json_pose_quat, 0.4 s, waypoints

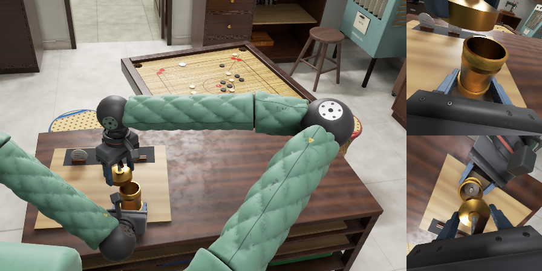R 582 -244 136, 1 0 -100, -54 84 0, 67. L 551 -264 26, 85 -31 -42, -34 -94 0, 67. Camera -200 -153 904, 72 -30 -63, -34 -94 7
{"right": {"position": [0.582, -0.244, 0.136], "rotation": [0.003, -0.279, 0.960, 0.000], "gripper": 0.067}, "left": {"position": [0.551, -0.264, 0.026], "rotation": [0.094, 0.831, -0.146, 0.529], "gripper": 0.067}}

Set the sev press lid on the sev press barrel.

{"right": {"position": [0.551, -0.263, 0.131], "rotation": [0.000, -0.390, 0.921, 0.001], "gripper": 0.057}, "left": {"position": [0.551, -0.263, 0.026], "gripper": 0.057}}
